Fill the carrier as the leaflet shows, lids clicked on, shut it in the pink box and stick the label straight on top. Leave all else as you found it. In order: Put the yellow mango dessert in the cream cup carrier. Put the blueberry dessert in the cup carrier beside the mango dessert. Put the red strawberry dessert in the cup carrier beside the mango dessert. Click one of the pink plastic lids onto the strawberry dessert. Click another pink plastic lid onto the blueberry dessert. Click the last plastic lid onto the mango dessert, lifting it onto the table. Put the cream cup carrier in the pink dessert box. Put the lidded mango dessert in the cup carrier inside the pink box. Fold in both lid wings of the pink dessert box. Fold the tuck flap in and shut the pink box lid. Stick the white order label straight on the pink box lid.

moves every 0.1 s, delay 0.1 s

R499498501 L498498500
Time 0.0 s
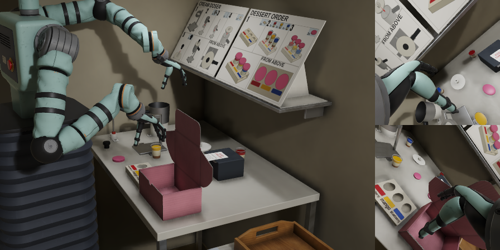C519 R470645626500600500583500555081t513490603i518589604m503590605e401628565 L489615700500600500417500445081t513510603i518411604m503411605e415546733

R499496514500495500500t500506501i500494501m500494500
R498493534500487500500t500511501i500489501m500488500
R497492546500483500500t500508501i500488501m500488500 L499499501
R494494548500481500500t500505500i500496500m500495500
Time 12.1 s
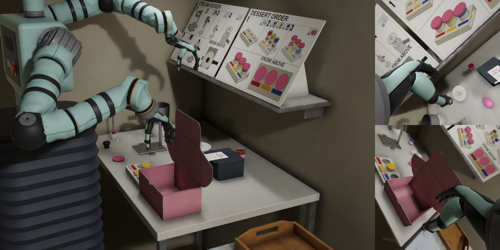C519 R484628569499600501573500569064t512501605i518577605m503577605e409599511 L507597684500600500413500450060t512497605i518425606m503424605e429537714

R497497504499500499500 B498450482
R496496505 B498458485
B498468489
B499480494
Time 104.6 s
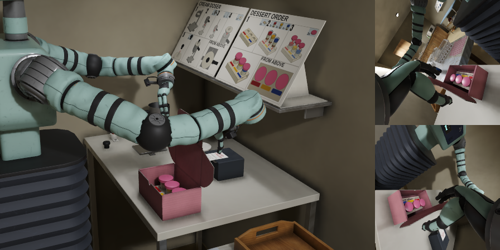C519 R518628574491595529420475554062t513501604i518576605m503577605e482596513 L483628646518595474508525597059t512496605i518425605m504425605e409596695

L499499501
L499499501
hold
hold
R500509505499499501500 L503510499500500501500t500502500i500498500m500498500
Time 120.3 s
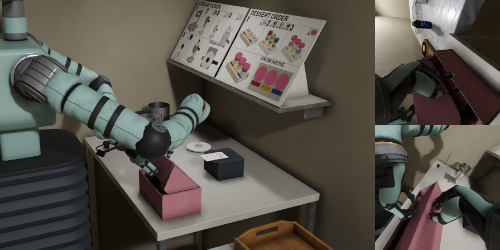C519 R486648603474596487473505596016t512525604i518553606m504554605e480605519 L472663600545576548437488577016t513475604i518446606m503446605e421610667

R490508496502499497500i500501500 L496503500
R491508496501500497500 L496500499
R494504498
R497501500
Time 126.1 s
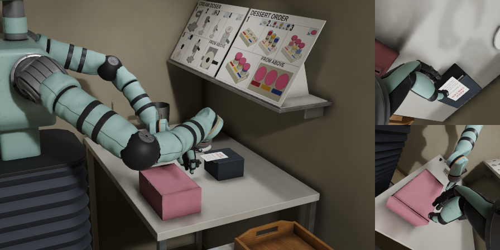C519 R505652584500600500465500594016t512525604i518554605m503554605e474604504 L514671653590518541516402508026t513480604i518443606m503441605e432592660

L513502506t500496500i500506500m500505500
L510501506t500496500i500506500m500505500
L505500504t500496500i500506500m500505500
Lt500496500i500506500m500505500
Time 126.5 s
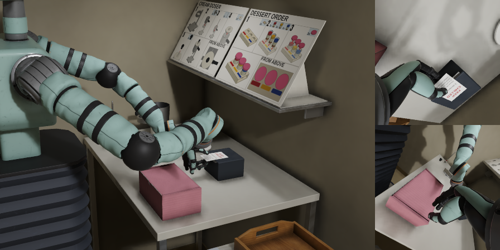C519 R505652584500600500465500594016t512525604i518554605m503554605e474604504 L520673655590518541516402508015t513475605i518449606m503446605e432596656

Lt500496500i500507499m500505500
Lt500496500i500507499m500505500
Lt500495500m500505500
Lt500495500i500503500m500505500
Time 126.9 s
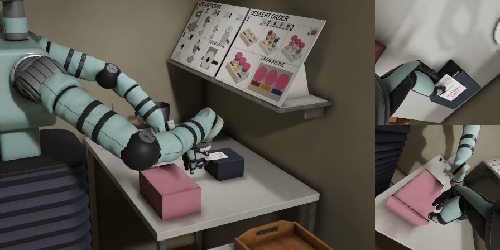C519 R505652584500600500465500594016t512525604i518554605m503554605e474604504 L520673655590518540516402508004t513471605i518457605m503452605e432596656

Lt500495500m500505500
Lm500504500
Lt501491496i499506497m500502498
Lt502482492i498513494m501504497
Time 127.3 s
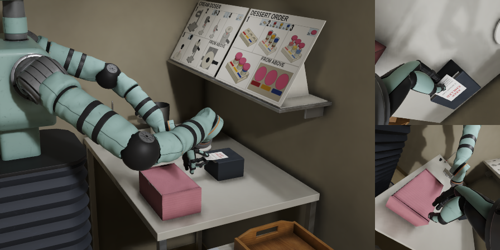C519 R505652584500600500465500594016t512525604i518554605m503554605e474604504 L520673655590518540516402508000t513467605i518458605m503457605e432596656

Lt503475487i498517491m501506495
L498498500t503477488
Li496517491m500507497
Lt503478489i498518491
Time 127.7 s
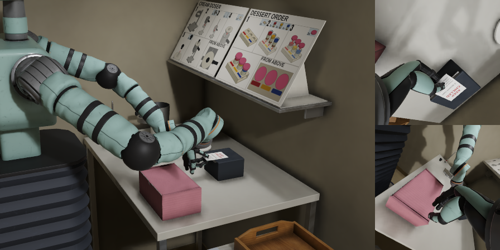C519 R505652584500600500465500594016t512525604i518554605m503554605e474604504 L520673655590518540516402508000t513465603i518458605m504457604e432596656

L497496500
L497494500
L497492499
L496490499
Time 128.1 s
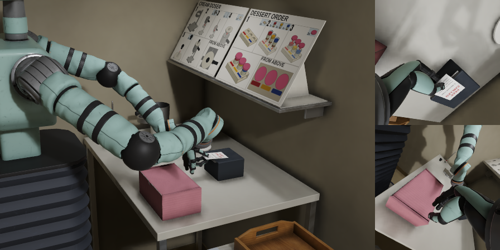C519 R505652584500600500465500594016t512525604i518554605m503554605e474604504 L519671654590518540516402508000t513465603i517458605m503458604e432594657

L494487499501500500500
L491485498
L486483496
L482480492
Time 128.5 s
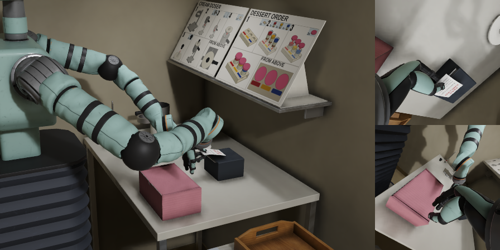C519 R505652584500600500465500594016t512525604i518554605m503554605e474604504 L516665653590517540516402507000t513465603i517458605m503458604e433587662

L476476483499500501500e503472510
L470473474498500502500e504471506
L469474469499499504500
L470477465499499504500
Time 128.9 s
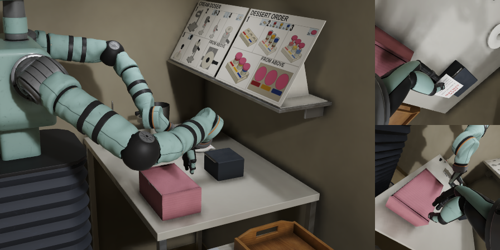C519 R505652584500600500465500594016t512525604i518554605m503554605e474604504 L504655642589521540519402509000t513465603i517458605m503458604e434575666

L472484461498499505500
L475491458497499506500
L476495455497499507500
L477497454497499507500
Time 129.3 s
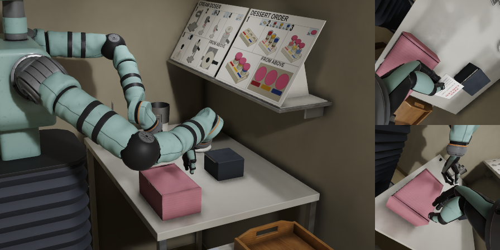C519 R505652584500600500465500594016t512525604i518554605m503554605e474604504 L493651623587530540527405513000t513465603i517458605m503458604e437571658

L476500455497499507500
L476502457497499507500i499518490m501506497
L478509463497500505500
L482514472498500504500
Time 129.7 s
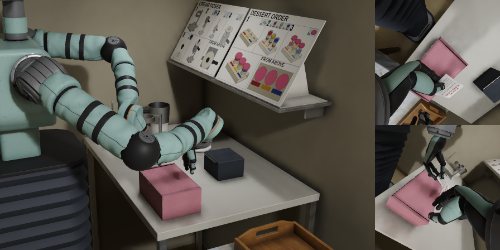C519 R505652584500600500465500594016t512525604i518554605m503554605e474604504 L483653604583540539536408517000t513465604i517459605m503457605e438573646

L489509485e499514490
L495502496
L498499501499500500500
hold
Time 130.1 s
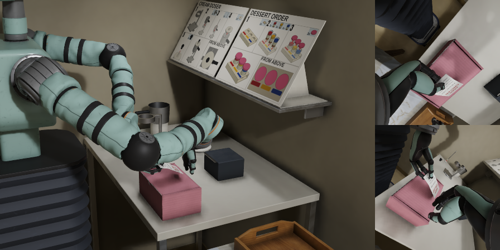C519 R505652584500600500465500594016t512525604i518554605m503554605e475604504 L481656600582542539538409518000t513465603i517459605m503457605e438577643

R498499502 L499499500t502483492i499514493m500505497
R491502513 L500502501500501500500t501494498i500505498m500502499
R485505525 L500505502500502500500t500501500i500499500m500499500e498511505
R482507531 L500506502t500501500i500498500m500498500e497515506
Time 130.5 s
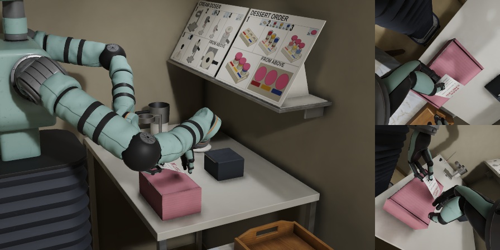C519 R502654590500600500465500594016t512525604i518554605m503554605e475606507 L481658600582542538539409518000t513467604i518458605m503457605e438579644

R481507532 L500506502t500501500i500498500m500498500e497514504
R482507531 L500505502t500502500i500498500m500497500e498512502
R483507528 L499503500t500506500i500492500m500494500e498510502
R487510519 Lt500507500i500490499m500493500e498507502
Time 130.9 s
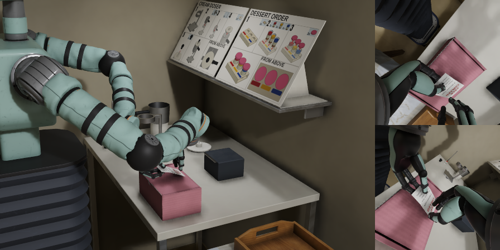C519 R494658603500600499465501594016t512525604i518554605m503554605e476611516 L482660601582542538539409518003t513469604i517455605m503453605e437584646

R493513510 Lt500504500i500489499
R496514504 Lt500502501i500492500
R498513501
R499510501
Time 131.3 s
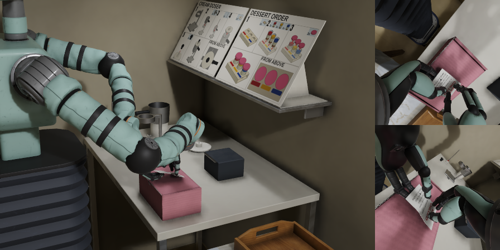C519 R492664606500600500465500594016t512525604i518554605m503554605e474614519 L482660601582542538539409518016t512474604i517444605m503448605e437585646

R499507501
R499506500 Li500501501
R498505500 Li500502501
Li500504501m501500501
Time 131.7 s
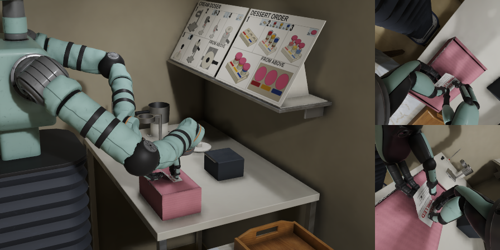C519 R493667606500600500465500594016t513525604i518554605m504553605e473616520 L482660601582542538538409518016t513474605i517444606m503447605e437585646

Li500503500
L498499501m501501500
L497499500e499505502
Rm500502501 L495499499i500501500e498509503
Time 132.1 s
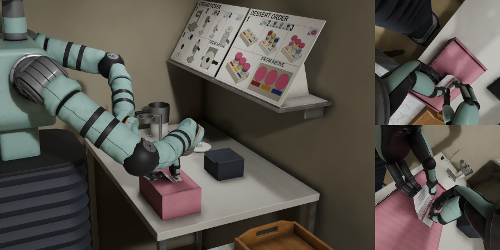C519 R493667606500600500465500594016t513524604i518554605m503553605e473616520 L481660601582542538539409518014t513474605i517447606m504447605e436586646

L494498499e497510504
Rt500501501 L493498498e497509503
L492499497e498508502
L491499496e498508501
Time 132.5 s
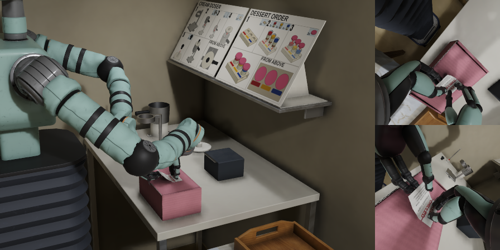C519 R493667606500600500465500594016t513525605i518554605m503553605e473616520 L478660599582542537539409518014t513474605i517448606m504448605e435589648

Rm500502501 L490498496e497509502
Rm500502501 L486494495e497508502
L482491494e498505501
L481490493e498505500
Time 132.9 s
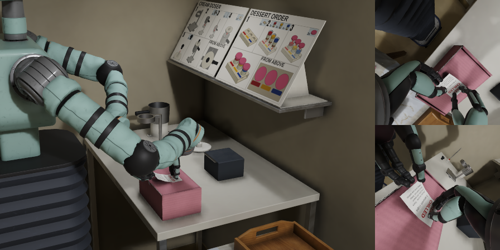C519 R493667606500600500465501594015t513526605i518554605m503553605e473616520 L472658597582542537539409518014t513474605i517448606m504448605e434593648

Rt501500500 L482490493e497508499
L489494496e498507500
Rt501499499 L496497499
hold
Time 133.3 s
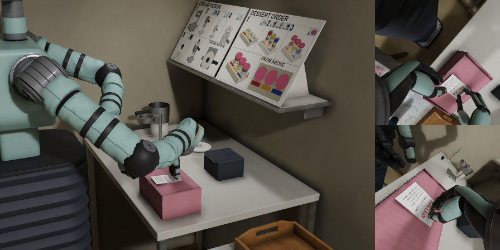C519 R493667606500600500465500594016t513525605i518554605m503553605e473616520 L467656595582542537539409518014t513474605i517448606m504448605e434595648

Rm500503501
hold
hold
R497496499t499500500 Lt500505500i500495500m499495500
R494489498i500499500m500502501 Lt500510500i500490500m499490500
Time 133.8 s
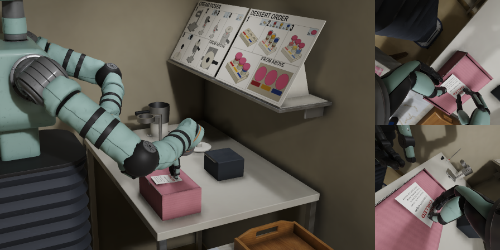C519 R492666606500600500465500594017t513525604i518554605m503555605e473616519 L468656595582542538539409518015t512475605i517447606m504447605e434595648

R489489496t500504499i500496499m500498499 Lt500515500i500485500m500485500
R483494493t501509498i500493498m500495498 Lt500514500i500486500m500486500
R486502494t500500501i500501500m500499500
R491507497
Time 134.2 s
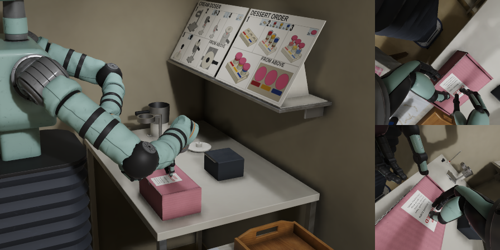C519 R487665603500600500465500594008t513530603i518549604m503552604e472615515 L468656595582542538539409518046t512490605i517431606m503431605e434595648

R495509499
R499507501
R500503501t500499500
R499502500
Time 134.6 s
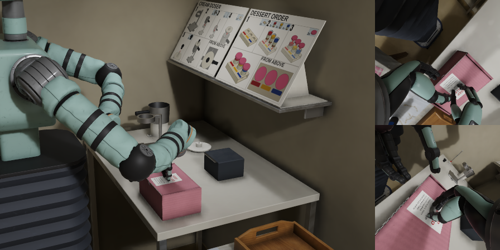C519 R486667603500600500465500594015t513526605i518553605m504553605e471616515 L467656595582542538538409518049t512492605i517430606m503430605e434595648

R498495499
R496487498t499499500
R489485496t500499500
R483491493
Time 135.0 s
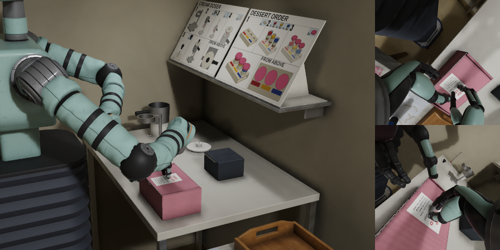C519 R484664602500600500465500594016t513525605i518553605m503554605e472615513 L468656595582543538539409518050t512492605i517430606m503430605e434595648

R485502494
R491510497
R496512500
R498510501
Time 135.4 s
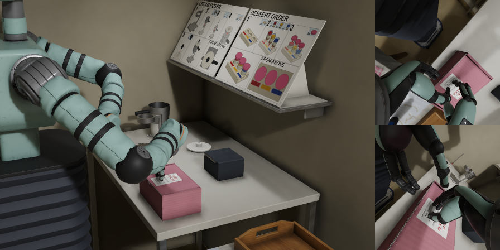C519 R480667600500600500465500594016t513525605i518553605m503554605e469617511 L467656595582542538539409518050t512492605i517430606m503430605e434595648

R499505501
R499501500t500501500
R499493500
R499486500
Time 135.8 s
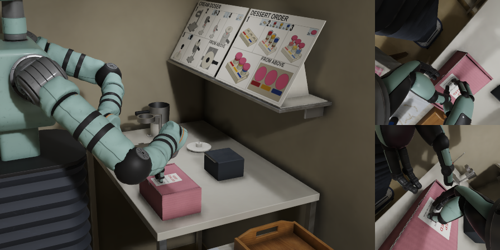C519 R480666600500600500465500594016t513525605i518553605m503553605e470616511 L468656595582542538539409518050t512492605i517430606m503430605e434595648

R499487500
hold
hold
hold
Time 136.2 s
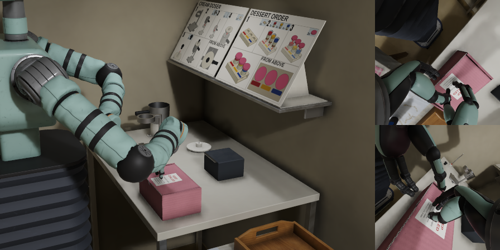C519 R480664600500600500465500594016t513525605i518553605m503554605e471615510 L468656595582542538539409518050t512492605i517430606m503430605e434595648

hold
hold
L499499501
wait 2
R499486500t500497500i500503500m500503500 L493489508
R500474498t500492500i500509500m500508500 L488480516
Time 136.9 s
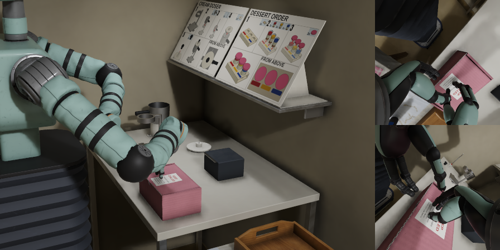C519 R480663600500600500465500594016t513525605i518553605m503554605e471614510 L467656595582542538539409518050t512492605i517430606m503430605e434593650

R502474490t500486500i500514500m500513500 L483481523
R505479480t500485500i500514500m500514500 L481486526
R506484474 L487492517
R507487471 L494497506
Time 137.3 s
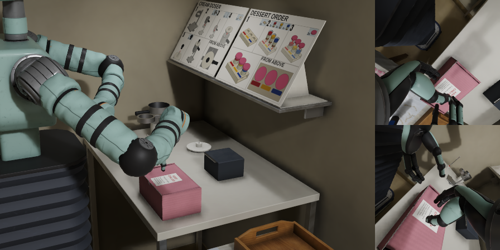C519 R482653594500600500465500594043t513512605i518568605m503568606e472607502 L461649604583542537538409518050t512492605i517430606m503430605e434588659

R509489469e492488476
R509489468e491488477
R508489469
R507490473
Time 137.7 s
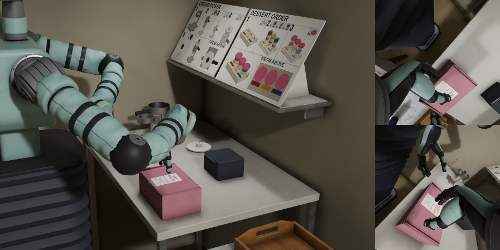C519 R487648580500600500465500594050t513508605i518570605m503570605e469600491 L460649605582542537539409518050t512492605i517430606m503430605e434588659

R504493484
hold
hold
hold
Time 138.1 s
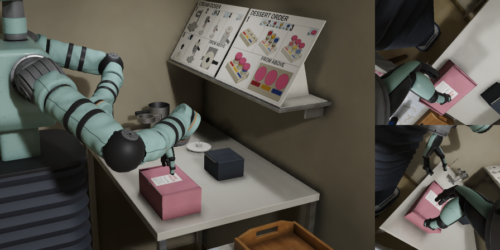C519 R489646574500600500465500594050t513508605i518570605m503570605e468598488 L460649605582542538539409518050t512492605i517430606m503430605e434588659

hold
hold
hold
hold
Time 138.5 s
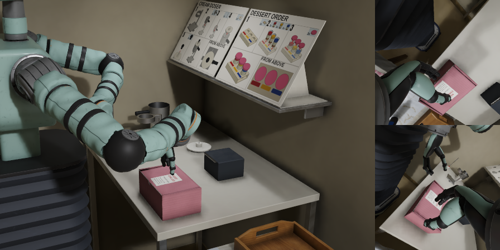C519 R489646574500600500465500594050t513508605i518570605m503570605e468598488 L460649605582542538539409518050t512492605i517430606m503430605e434588659

hold
hold
hold
hold
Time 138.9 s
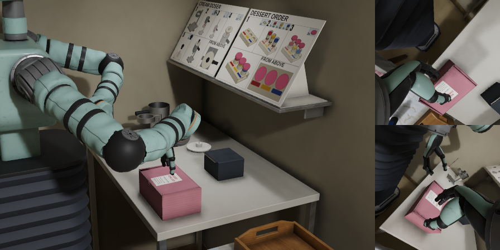C519 R489646574500600500465500594050t513508605i518570605m503570605e468598488 L460649605582542538539409518050t512492605i517430606m503430605e434588659

done
